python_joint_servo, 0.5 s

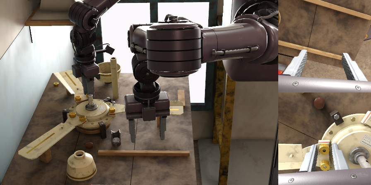R joints 95 25 -116 75 -68 10 108, 560 -164 78, 0 0 -100, -54 84 0, 28. L joints 112 47 -120 132 -70 2 -88, 346 170 142, 0 -1 -100, -98 -18 0, 67. Torso joints 751. Base. Camera 290 1168 861, 6 -86 -50, -100 -6 -3
right.servo_j([1.652, 0.437, -2.023, 1.307, -1.185, 0.173, 1.886])
right.gripper.move(0.028)
left.servo_j([1.948, 0.821, -2.088, 2.306, -1.221, 0.028, -1.536])
left.gripper.move(0.067)
torso.move(0.751)
base.move(0.000, 0.000, 0.000)

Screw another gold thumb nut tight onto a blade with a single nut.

right.servo_j([1.754, 0.388, -2.209, 1.344, -1.048, 0.281, 0.955])
